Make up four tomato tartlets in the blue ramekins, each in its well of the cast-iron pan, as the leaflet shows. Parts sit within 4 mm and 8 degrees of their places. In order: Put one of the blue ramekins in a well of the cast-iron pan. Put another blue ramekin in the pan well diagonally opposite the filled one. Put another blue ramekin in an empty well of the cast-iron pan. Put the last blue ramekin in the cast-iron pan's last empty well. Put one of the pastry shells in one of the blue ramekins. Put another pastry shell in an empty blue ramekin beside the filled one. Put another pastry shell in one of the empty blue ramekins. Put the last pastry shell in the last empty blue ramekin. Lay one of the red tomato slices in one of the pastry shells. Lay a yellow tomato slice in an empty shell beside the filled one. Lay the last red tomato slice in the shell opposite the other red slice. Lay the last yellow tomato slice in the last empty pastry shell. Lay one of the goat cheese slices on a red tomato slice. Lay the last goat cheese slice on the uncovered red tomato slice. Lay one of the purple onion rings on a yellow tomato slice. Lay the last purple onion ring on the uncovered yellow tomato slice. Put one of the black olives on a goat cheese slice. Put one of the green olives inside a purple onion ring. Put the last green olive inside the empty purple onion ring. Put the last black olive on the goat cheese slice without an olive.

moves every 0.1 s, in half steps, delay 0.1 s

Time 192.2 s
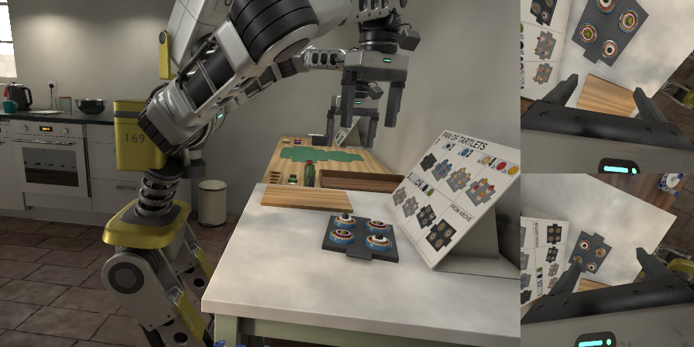C515 R551516407500600500410500456099e502481357 L560536470500600500400500492100e520479530

done
